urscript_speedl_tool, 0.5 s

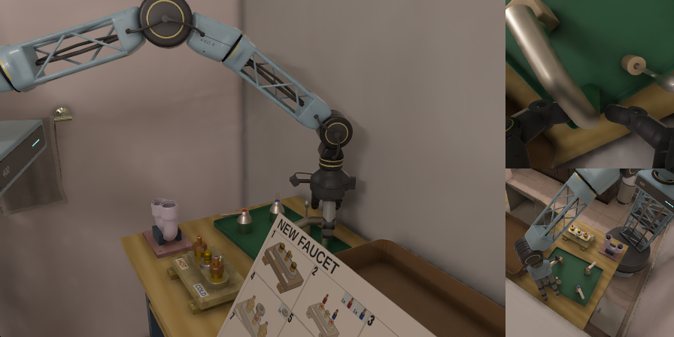R 192 598 1091, -1 100 0, 12 0 99, 36, tips 0 -31 158, 30 122 159, 0 28 160, -30 123 158. Camera 1453, 0 36 93, 100 1 0

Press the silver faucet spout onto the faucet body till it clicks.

speedl(in_tool([0.000, 0.000, 0.001, 0.00, 0.00, 0.00]), a=5)
rq_move(213)
set_thumb([0.000, 0.009, 0.001])
set_index([0.000, -0.002, 0.002])
set_middle([0.000, -0.014, 0.000])
set_ring([0.000, 0.000, 0.000])
